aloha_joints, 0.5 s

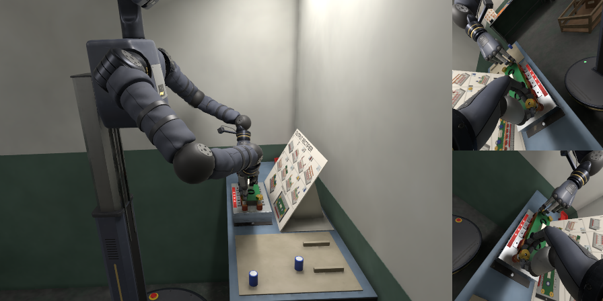R joints 46 35 -81 98 75 -48 -41, 397 -34 957, 0 -1 -100, -6 100 -1, 18, tips 14 30 124, 24 63 125, 6 63 125, -10 41 57, -22 41 52. L joints 28 53 -58 101 86 -55 -64, 390 184 959, 1 1 -100, 3 100 1, 17, tips 16 -32 124, 24 -64 125, 6 -64 125, -10 -41 57, -22 -41 52. Torso joints 924. Base. Camera 369 -1039 1475, -3 95 -32, 100 2 -4
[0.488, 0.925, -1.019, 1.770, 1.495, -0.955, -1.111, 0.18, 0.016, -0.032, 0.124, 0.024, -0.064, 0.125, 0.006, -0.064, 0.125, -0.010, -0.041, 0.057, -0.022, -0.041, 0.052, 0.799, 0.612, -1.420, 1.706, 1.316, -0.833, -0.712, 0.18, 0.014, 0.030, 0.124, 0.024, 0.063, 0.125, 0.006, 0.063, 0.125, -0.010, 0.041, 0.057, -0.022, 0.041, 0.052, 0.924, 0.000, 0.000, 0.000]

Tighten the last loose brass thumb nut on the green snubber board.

[0.718, 0.708, -1.155, 1.512, 1.597, -1.499, -1.841, 0.02, 0.016, -0.046, 0.119, 0.023, -0.055, 0.123, 0.006, -0.056, 0.122, -0.010, -0.043, 0.056, -0.021, -0.042, 0.050, 0.384, 0.566, -1.121, 1.955, 0.290, -1.021, 0.500, 0.02, 0.016, 0.045, 0.120, 0.023, 0.057, 0.123, 0.006, 0.056, 0.123, -0.011, 0.042, 0.057, -0.022, 0.041, 0.051, 0.923, 0.000, 0.000, 0.000]
